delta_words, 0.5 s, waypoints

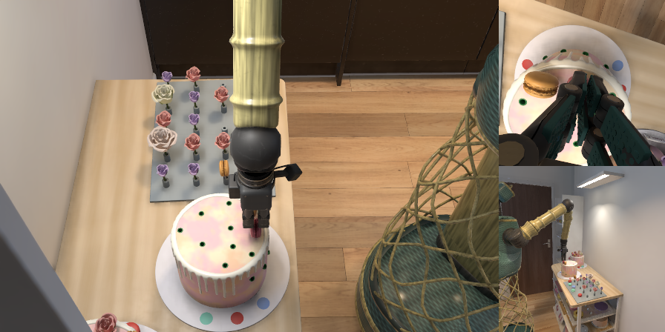R 11 956 583, 1 100 0, 2 0 -100, 4. Camera 1169, 0 80 60, 100 0 0

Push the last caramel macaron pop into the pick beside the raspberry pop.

R left 1 up 27 away 3 tipnear 1 ccw 2 open 13
